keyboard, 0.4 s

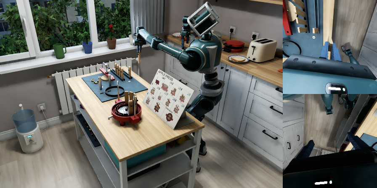R 384 640 2041, 1 100 0, -49 0 -87, 110. L -27 720 2087, -7 98 16, 94 1 35, 11. Base. Camera 1000, 0 49 87, 100 1 0

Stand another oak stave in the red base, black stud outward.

L> a2 r2 s14 e2 x11
